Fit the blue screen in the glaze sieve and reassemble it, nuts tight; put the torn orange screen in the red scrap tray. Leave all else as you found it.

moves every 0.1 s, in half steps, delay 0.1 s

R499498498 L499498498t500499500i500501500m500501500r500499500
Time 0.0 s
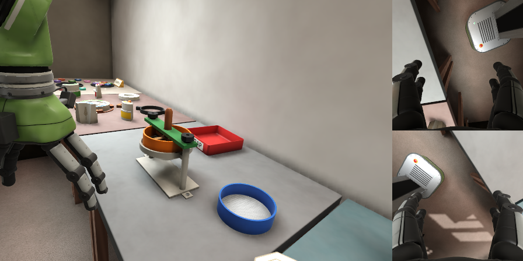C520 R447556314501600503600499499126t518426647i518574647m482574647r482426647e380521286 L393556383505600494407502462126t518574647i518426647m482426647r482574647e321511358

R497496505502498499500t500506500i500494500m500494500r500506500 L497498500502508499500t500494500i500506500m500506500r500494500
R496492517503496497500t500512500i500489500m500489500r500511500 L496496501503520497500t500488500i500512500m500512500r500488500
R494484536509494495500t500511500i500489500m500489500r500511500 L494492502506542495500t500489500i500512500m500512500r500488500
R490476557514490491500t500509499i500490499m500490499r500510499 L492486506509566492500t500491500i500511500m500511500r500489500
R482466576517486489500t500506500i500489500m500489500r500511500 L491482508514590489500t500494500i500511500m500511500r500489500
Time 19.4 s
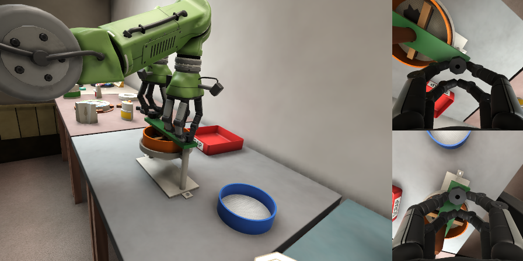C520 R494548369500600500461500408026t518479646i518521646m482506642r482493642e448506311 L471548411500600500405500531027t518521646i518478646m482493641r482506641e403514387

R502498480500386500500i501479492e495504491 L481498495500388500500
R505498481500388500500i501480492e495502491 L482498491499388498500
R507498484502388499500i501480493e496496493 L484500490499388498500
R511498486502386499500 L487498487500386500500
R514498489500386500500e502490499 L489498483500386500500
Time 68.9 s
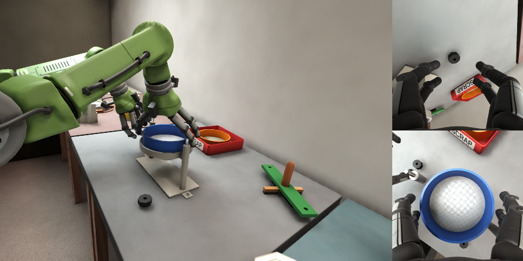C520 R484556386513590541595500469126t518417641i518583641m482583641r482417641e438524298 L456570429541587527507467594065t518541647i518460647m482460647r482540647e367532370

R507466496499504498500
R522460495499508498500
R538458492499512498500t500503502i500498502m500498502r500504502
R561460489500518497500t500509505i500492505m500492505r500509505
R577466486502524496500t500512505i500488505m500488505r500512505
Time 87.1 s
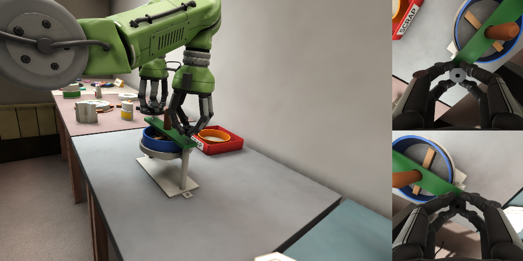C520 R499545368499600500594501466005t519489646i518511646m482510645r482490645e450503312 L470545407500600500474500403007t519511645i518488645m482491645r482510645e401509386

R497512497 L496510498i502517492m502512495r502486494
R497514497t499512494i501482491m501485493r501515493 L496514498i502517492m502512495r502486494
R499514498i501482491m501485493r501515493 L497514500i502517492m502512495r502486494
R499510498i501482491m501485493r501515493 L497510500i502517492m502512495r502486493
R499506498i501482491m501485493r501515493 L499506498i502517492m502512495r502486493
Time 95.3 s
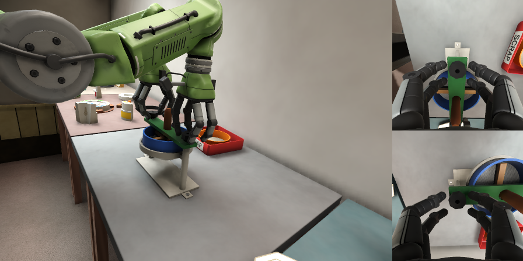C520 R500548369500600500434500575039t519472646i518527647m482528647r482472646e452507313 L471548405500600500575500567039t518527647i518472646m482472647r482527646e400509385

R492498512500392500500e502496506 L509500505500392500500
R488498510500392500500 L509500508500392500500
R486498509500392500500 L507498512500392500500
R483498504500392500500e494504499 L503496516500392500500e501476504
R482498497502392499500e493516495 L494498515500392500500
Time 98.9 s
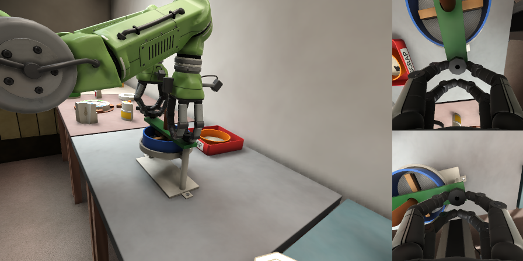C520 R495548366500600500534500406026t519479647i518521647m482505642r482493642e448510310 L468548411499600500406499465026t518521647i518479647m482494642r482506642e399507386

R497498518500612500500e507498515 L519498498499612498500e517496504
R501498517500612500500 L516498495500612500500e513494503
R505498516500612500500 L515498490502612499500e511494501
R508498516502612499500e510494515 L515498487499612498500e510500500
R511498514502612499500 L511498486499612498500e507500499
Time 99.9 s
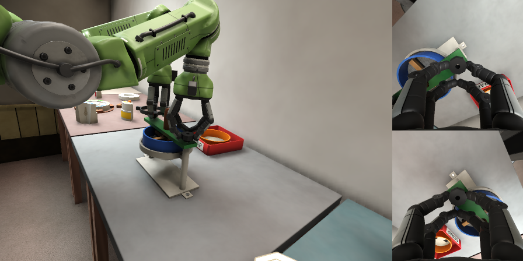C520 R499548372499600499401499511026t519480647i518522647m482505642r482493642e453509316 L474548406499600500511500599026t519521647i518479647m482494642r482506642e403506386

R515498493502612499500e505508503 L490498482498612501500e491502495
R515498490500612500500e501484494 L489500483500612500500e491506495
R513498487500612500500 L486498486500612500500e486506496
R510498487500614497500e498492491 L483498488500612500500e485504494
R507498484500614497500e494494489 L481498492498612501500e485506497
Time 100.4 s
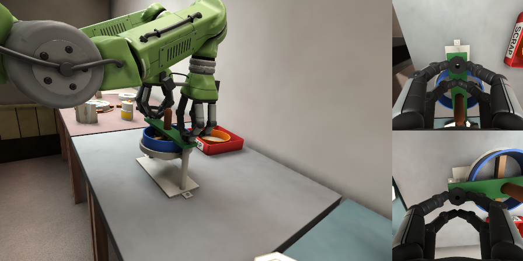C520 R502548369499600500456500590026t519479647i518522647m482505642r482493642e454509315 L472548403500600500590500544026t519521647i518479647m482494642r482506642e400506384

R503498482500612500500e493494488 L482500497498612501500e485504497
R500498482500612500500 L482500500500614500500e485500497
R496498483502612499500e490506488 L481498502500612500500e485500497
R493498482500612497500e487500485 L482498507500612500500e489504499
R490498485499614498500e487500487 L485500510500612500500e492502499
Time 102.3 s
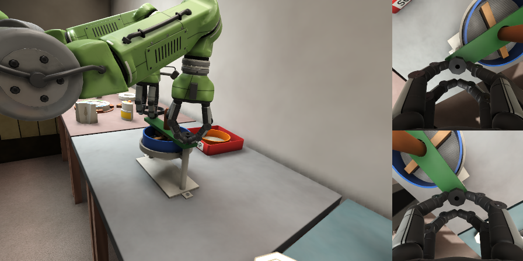C520 R499548363500600500600500501026t519478647i518520646m482505642r482493642e449512310 L465548406500600500502500400026t518520647i518479647m482494642r482506642e395506384

R500498497500494500500t500499500i500501500m500501500r500499500 L499498498502494499500t500501500i500499500m500499500r500501500
R500498497500490500500t500499500i500501500m500501500r500499500 L499498498502492499500t500501500i500499500m500499500r500501500
R502500496500478500500t500499500i500502500m500502500r500498500 L499498496500478500500t500501500i500498500m500498500r500502500
R506500498502458499500t500498500i500502500m500502500r500498500 L499498493500460500500t500501500i500498500m500498500r500502500
R510498502502430499500t500494499i500506499m500510501r500490501 L501498489500430500500t500505499i500494499m500490501r500510501
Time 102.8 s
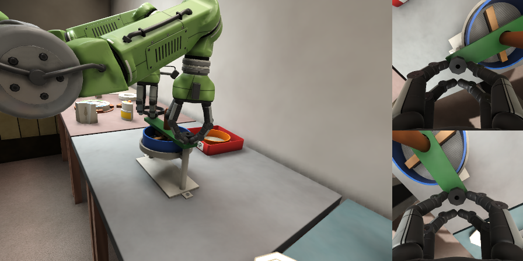C520 R499548363500600500599500514032t519475647i518523647m482507642r482491642e449511310 L465548406500600500515500401032t518524647i518476647m482492642r482508643e395506384

R512498505500406500500t500493499m500517503r500485503 L503500485500406500500t500507499i500493499m500485503r500516503
R512498508500394500500t500497500i500503500m500516504r500486504 L507500484499394498500t500505499i500496499m500485503r500516503
R510498510500394500500t499501500i500501500m500512503r500490503e504492505 L511500486499394498500t500501500i500499500m500489503r500511503e511508501
R507498512500394500500r500494501e508486509 L512498490500392500500t500498500i500501500r500506501
R504498515500392500500m500504500e509488511 L514498491500392500500m500496501r500503501
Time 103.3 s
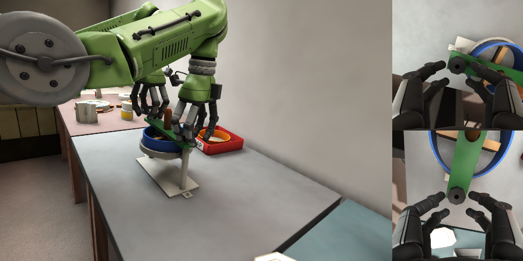C520 R503548365500600500554500584041t519471647i518528646m482525646r482475646e451508312 L467548403500600500584500446043t518529646i518471646m482475646r482525646e396510384

R501498517500390500500t500501500m500502500r500498500e507492512 L516498495500392500500i500501500
R498500517500392500500 L514500499500392500500r500501500
R496498517500392500500 L515498503500392500500r500501500
R493498514500392500500e504500507 L512498505500392500500e508474504
R489498512502392499500e501508507 L512498508500392500500
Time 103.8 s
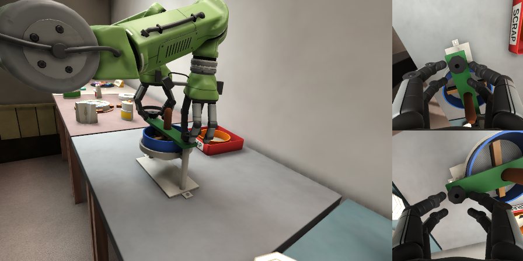C520 R503548370499600500460500592040t518472647i518528646m482527646r482473646e453504314 L472548403500600500592500540040t518528646i518472646m482473646r482527646e402513385

R486498511502392499500e501508504 L510498510500390497500e508482504
R482502507500392500500e497504503 L507500512500390500500
R482496507500390500500e496498501 L504498515500390500500
R481500502500392500500 L503500516500392500500
R482498500500392500500 L500498516502392499500
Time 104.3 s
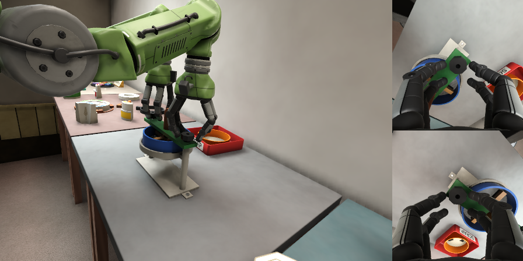C520 R500548372500600500402500518039t518472647i518528646m482527646r482473646e452505315 L474548406499600500517500599040t518528646i518472646m482472646r482528646e404511386

R481498495500392500500 L496498517502392499500
R481500492500392500500e493516495 L491500515500392500500e490476500
R484498490500392500500e496526495 L487498513500392500500
R487498487500390500500e494518492 L486498511499392498500e486480499
R489500483500392500500e491508489 L484500508500392500500
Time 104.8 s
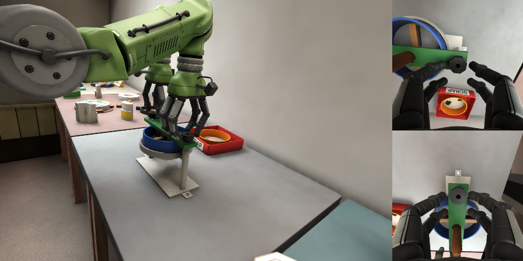C520 R495548371500600500430500428039t518472647i518528646m482527646r482473646e450506313 L473548410500600500428500569040t518528646i518472646m482472646r482528646e404510387

R492498484500392500500e493504488 L484498505500390500500e485494497
R493502482500390500500e493506488 L483502501500390500500e485500497
R499498483500390500500e495502491 L483496498500392500500e483498496
R502500480500392500500e495502491 L481500495500392500500e485502494
R506498482500392500500e496498493 L482498494500390500500e485504494
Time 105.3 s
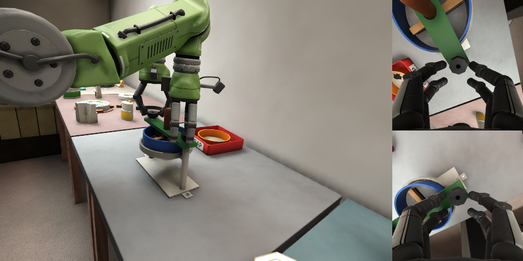C520 R494548366500600500531500405039t518472647i518528646m482527646r482473646e447507309 L468548411500600500405500469040t518528646i518472646m482472646r482528646e399509386

R507500484500392500500e499498496 L484500490500392500500e488506495
R508500488500394500500 L487500487500396500500e491508495
R509498492500412500500e502494499 L491498486500412500500
R508498494499436498500e503496500 L494498489500436500500
R503500497500464500500 L496500495500464500500
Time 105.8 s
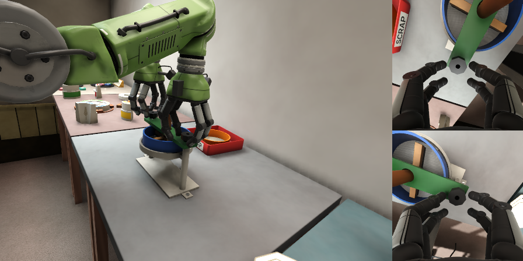C520 R497548364500600500589500454039t518472647i518528646m482527646r482473646e447506308 L466548409500600500454500411040t518528646i518472646m482472646r482528646e397511385

L499498498
R499498498
hold
Rt500503500i500498500m500498500r500502500 Lt500498500i500502500m500503500r500498500
Rt500508500i500492500m500492500r500508500 L499500498500502500500t500492500i500508500m500508500r500492500
R499500498500502500500t500507500i500494500m500495500r500505500 Lt500488500i500512500m500511500r500489500
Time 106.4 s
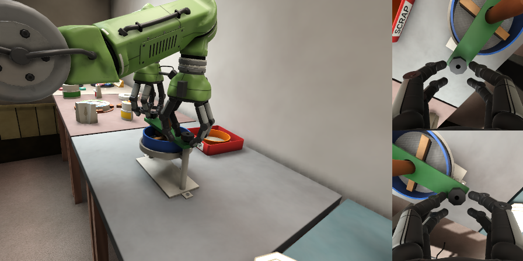C520 R497548363500600500593500463034t518475647i518526646m482525646r482475646e447506308 L466548408500600500463500407035t518525646i518474646m482475647r482525646e397512385

R499500498500504500500t500504499i500493499m500494499r500507499 L497498500500504500500t500499500i500502500m500503500r500498500
Rt500508497i500488496m500489496r500511496 L497498500t500495498i500507498m500507498r500493498
R499498498499504498500t500513495i500482493m500482493r500518493 L499500498500502500500t500490496i500515494m500513495r500488495
R497498500499506498500 L499500498500506500500t500487495i500519493m500517493r500483493
R496498501500522500500t500515495i500482494m500489497r500511497 L500498503500522500500m500512495
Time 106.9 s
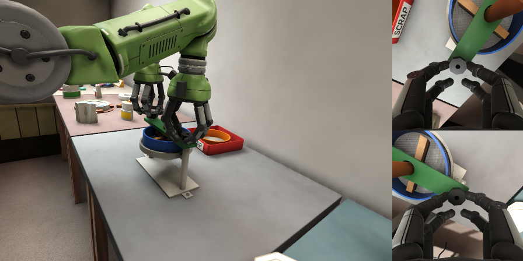C520 R497548363500600500592500460026t518478646i518520646m482510642r482491642e447506308 L465548408500600500461500408027t518521646i518478646m482488644r482513644e397512385

R491498502502542499500m500495499r500505499 L501498504500542500500t500485495i500521493m500508497r500491497
R488498505502572499500 L505498509502572499500r500495499
R488498510500598500500i500481493 L509498511502598499500
R490498513500610500500 L512498511500610500500r500495498e508474504
R491498515500612500500e506508513 L514498507500612500500e512480505
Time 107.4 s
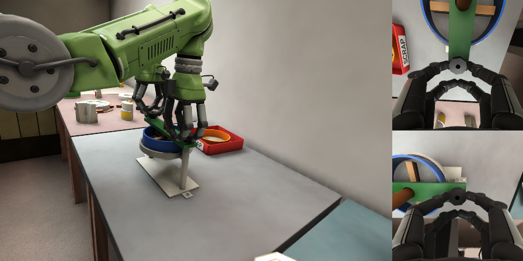C520 R495548365500600500554500416025t518479646i518520646m482506641r482494641e447509309 L467548410500600500416500445026t518521646i518479646m482494642r482506642e398510385

R493498516500612500500 L515498503500612500500e512486505
R497498518500614500500 L517498502502614499500e514492504
R501498517500612500500e509510514 L516498497502612499500e513496503
R504498517500612500500e506498508 L515498493500612500500e513498503
R507498515500612500500 L514498491500612500500e511498501
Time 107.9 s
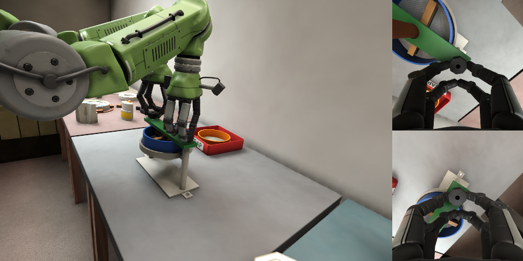C520 R495548370500600499448499414025t518480646i518521646m482506641r482494641e450512313 L472548410500600500414500551026t519521646i518479646m482494642r482506642e402506386

R511498514500612500500e509504511 L511498488500612500500e508498501
R513498510502612499500e508498509 L509498485500612500500e506498498
R515498509502612499500e503494503 L507498484500612500500e503498497
R517498504500612500500 L503498482499612498500e499502496
R517498502500612500500e507482505 L500498482499612498500e499504496
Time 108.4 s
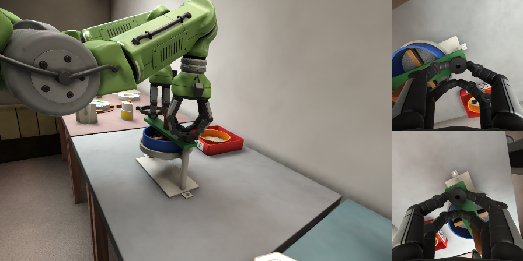C520 R498548372500600500401500488025t518480646i518521646m482506641r482494641e452511315 L474548407500600500488500599026t519521646i518479646m482494642r482506642e403505386

R516498497500614500500 L496498483500614500500e493502495
R516498495502614499500 L493498482500614500500e491500495
R515498490502612499500e505516503 L489500483500612500500e488502495
R513498487500612500500e503502500 L486498486500612500500e486504493
R510498487500612500500e497478490 L484498490500612500500e486506496
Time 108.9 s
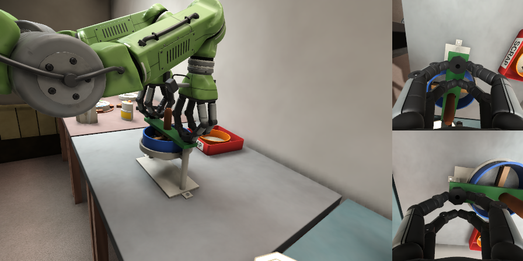C520 R502548370500600501438499578025t518480646i518521646m482506641r482494641e454512316 L472548403500600500578500563026t519521646i518479647m482494642r482506642e401506385

R507498484500612500500 L484500493500612500500e485506494
R503498482500614500500 L481500495500614500500e483502496
R500498482500614500500e493498488 L480498498500614500500e485504497
R496498483499612498500 L481500502500612500500e486504499
R493498482499612498500e487494485 L484500505500612500500e489500499
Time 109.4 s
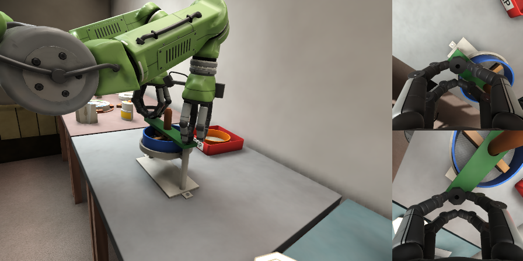C520 R503548366499600500533500594025t518478646i518520646m482506641r482494641e453511314 L468548402500600500594500467026t519521646i518479647m482494642r482506642e397507384

R489498483502614499500e487496485 L485498510500614500500e492502499
R487500487502614499500 L487500513500612500500e493498501
R484500490500614500500 L491500515500612500500e494492499
R484498493500604500500e493508495 L494498515500604500500e498494501
R490498498500568500500e496500498 L498498510500568500500
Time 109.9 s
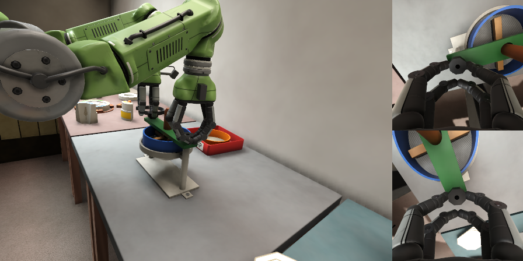C520 R500548363500600500598500522025t518478646i518520646m482506641r482494641e450512311 L465548406500600500522500402026t518521646i518479647m482494642r482506642e395507384

R494498499e500500500 L498498504502528499500
Re501500502
R499498498500500500500
hold
Rt500511497i500486495m500497499r500503499 Lt500489496i501516494m500504498r500496498
R499498498500498500500t500504499i500495499m500499500r500501500 L499500498500498500500t500496499i500506499m500501500r500499500
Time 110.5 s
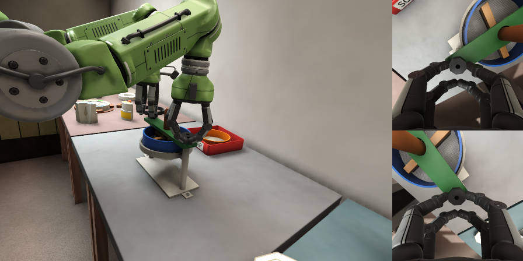C520 R499548363500600500600500501025t518478646i518520646m482506641r482494641e449512310 L465548407500600500501500400026t518521646i518479647m482494642r482506642e395506384

R499498498500496500500t500499500i500501500m500501500r500499500 L499500498500496500500t500501500i500499500m500499500r500501500
R499500498500494500500t500499500i500501500m500501500r500499500 L497500497500494500500t500501500m500499500
R500500497500492500500t500498500i500502500m500502500r500498500 L497500497500492500500t500502500i500498500m500498500r500502500
R502500499500478500500t500498500i500502500m500503500r500497500 L499500496500478500500t500502500i500498500m500498500r500503500
R504498499500460500500t500494499i500505499m500509501r500491501 L499498493500460500500t500505500i500494500m500491502r500509502
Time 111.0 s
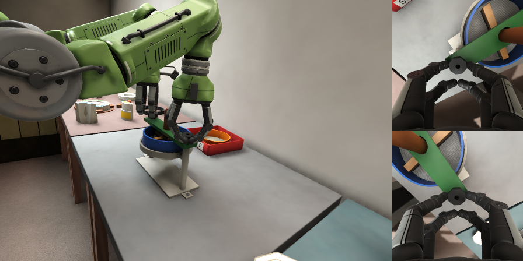C520 R499548363500600500600500505029t518476647i518522647m482508642r482492642e449512310 L465548406500600500505500400030t518523647i518477647m482492642r482508642e394507384

R510498502500430500500t500495500i500505500m500514503r500485503 L501498489500430500500t500505500m500485503r500515503
R512498505500406500500t500498500m500515504r500485504 L503500485500406500500t500503500i500497500m500485504r500515504
R512498508502394499500m500511503r500489503e505476503 L507500484500394500500m500488503r500511503e510512500
R510498510502392499500m500507502r500493502e507480505 L510500484500392500500r500507502
R507500512500394500500i500501500e508486509 L512498490500392500500m500496501
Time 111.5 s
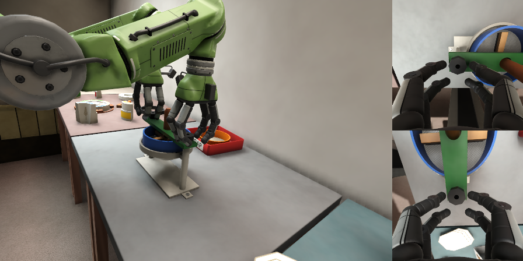C520 R502548364500600500575500566039t518472647i518527646m482524645r482476646e450508311 L466548404500600500566500424040t518528647i518472647m482476646r482524646e396510384

R504500515500394500500e510496512 L514500491500392500500
R503498516500392500500m500501500 L516498495499392498500
R500498516500392500500m500501500 L514498499499392498500m500499500
R494496515500392500500e506502511 L514498504500392500500e510472502
R491498515500392500500e505508509 L512498505500392500500
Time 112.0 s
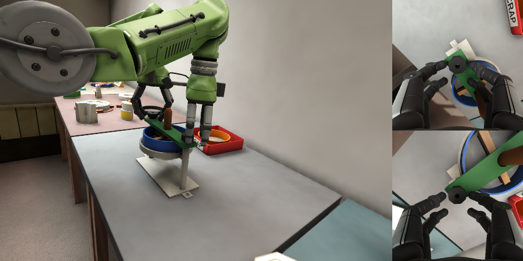C520 R504548368500600500488500599040t518472647i518528647m482527646r482473646e452504313 L470548402500600500599500513040t518528647i518472647m482473647r482527647e401514385

R487500513502390499500 L512498508500392500500
R486500511500392500500 L512500511500392500500
R484498508500392500500 L510498512500392500500
R484498505500392500500e498512504 L506500513500392500500e503478503
R481500502500392500500e497522500 L500498516502392499500
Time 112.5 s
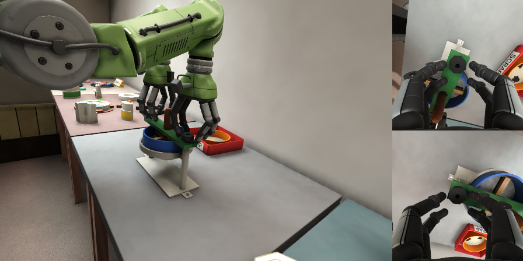C520 R500548372500600500407500536040t518472647i518528647m482528646r482473646e452504315 L474548405499600500536501593040t518528647i518472647m482472647r482527647e404511386

R480498501500392500500 L497498515502392499500
R481500495500392500500 L494498515502392499500
R482498491500392500500 L493498516499390498500
R484500487500392500500e492516494 L490500513499390498500e490478500
R487498487500392500500e495528494 L486500511500392500500
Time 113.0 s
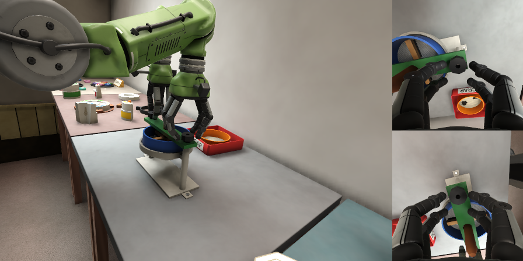C520 R497548372500600500413500451040t518472647i518528647m482528646r482473646e450503313 L473548409500600500451500587040t518528647i518472647m482472647r482527647e405513387

R489498486500392500500e494516492 L485498507500392500500
R489500483498392501500 L483500504500392500500
R496498483500390500500e492502491 L483498501500392500500e485486497
R498500481500392500500e495508491 L482498500500392500500
R500500482500392500500e496508493 L482498497500392500500e482486494
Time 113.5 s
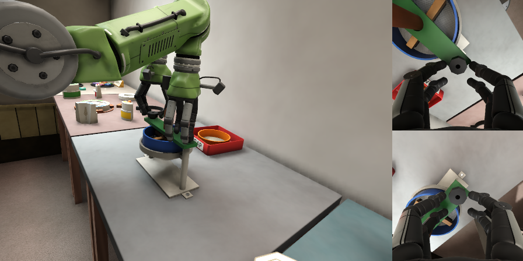C520 R494548368500600500492500400040t518472647i518528647m482528646r482473646e448506310 L470548411500600500400500508040t518528647i518472647m482472647r482527647e402511387

R503500482500392500500e498504494 L482500494500390500500e484494493
R509498485500392500500e499498496 L486498489500392500500
R510500487500394500500e500492497 L486502486500394500500
R511498491500412500500e503496500 L491500489500412500500e492508496
R508498494500436500500 L495498491500436500500e496502498
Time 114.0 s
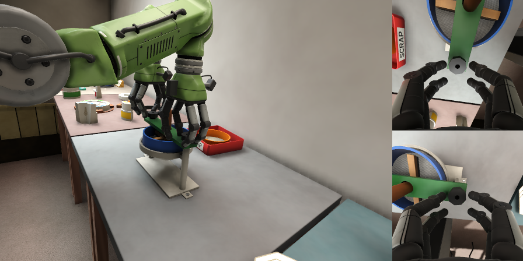C520 R496548364500600500578500437040t518472647i518528647m482528646r482473646e447507308 L466548409500600500437500422040t518528647i518472647m482472647r482527647e398512385

R503500497500464500500 L496498493500466500500e500502500
hold
hold
hold
hold
hold
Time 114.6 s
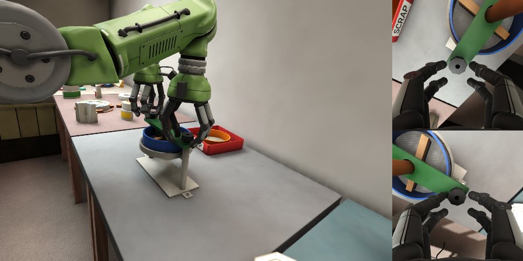C520 R497548363500600500593500463040t518472647i518528647m482528646r482473646e447506308 L465548408500600500463500407040t518528647i518472647m482472647r482527647e397512385

R497498497
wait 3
R497498500500502500500t500506500i500495500m500495500r500505500 Lt500494500i500507500m500506500r500494500
Rt500511500i500489500m500489500r500511500 L499500498500502500500t500488500i500512500m500512500r500489500
R499500498500502500500t500501500i500498500m500498500r500502500 Lt500496499i500505499m500505499r500495499
R499500498500502500500t500505498i500492498m500493498r500507498 L499498498500504500500t500493497i500511496m500511496r500489496
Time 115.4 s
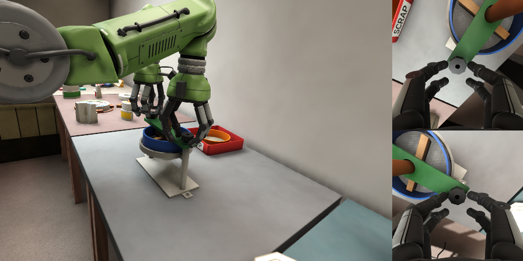C520 R497548363500600500593500462031t518477647i518524647m482524646r482477647e447506308 L465548408500600500462500407030t518523647i518477647m482477647r482523647e397512385

R499500498500504500500t500510495i500486494m500488495r500512495 Lt500489495i500518493m500515494r500485494
R499500498500506500500t500514495i500481493m500483493r500518493 L500498500500506500500t500486495i500521492m500517493r500483493
R494498499499522498500m500487495r500513495 L500498503500522500500i500521493m500512496r500488496
R490498500499542498500t500515495i500481493m500492497r500508497 L499498506500542500500t500486495i500521492
R488498505500572500500m500496499r500504499 L505498509502572499500
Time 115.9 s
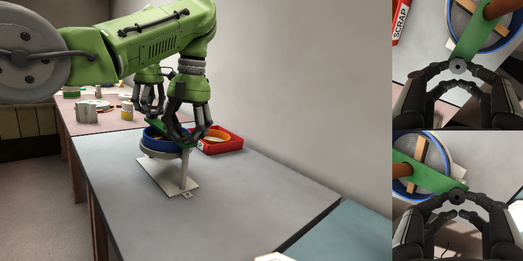C520 R497548363500600500589500455027t518478646i518521646m482507641r482493641e447507308 L465548409499600500455500411026t518521646i518479646m482494641r482506641e397512385

R486498509502596499500i500481493 L509498511502596499500e505478503
R487498513502610499500 L510498510500610500500e507474505
R491498515500614500500 L514498507500612500500e511480504
R496498517500612500500 L515498503499612498500e514490504
R498498517500612500500e506492511 L516498500500612500500e517496504
